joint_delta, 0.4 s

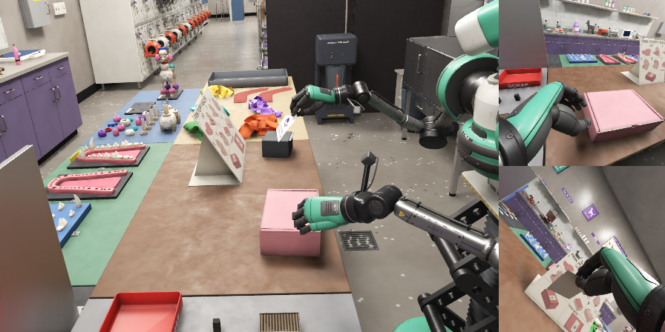R joints 5 42 14 129 28 -44 3, 552 -331 1054, 74 -14 -66, 66 28 70, 0, tips 15 42 123, 20 52 126, 4 53 124, -12 46 120, -27 50 110. L joints 22 62 -22 120 61 -38 55, 518 160 946, 15 -69 -71, -99 -7 -13, 24, tips 15 -28 124, 21 -66 126, 4 -67 125, -13 -67 121, -27 -69 109. Torso joints 239. Base. Camera 564 1059 1476, 10 -91 -40, -99 -9 -5

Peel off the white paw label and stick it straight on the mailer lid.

R567250315571139344660501t502513495i500490496m500496498r500500500l500501500 L655426420372696418202501t500500500i500500500m500499500r500500500l500500500 B500500500
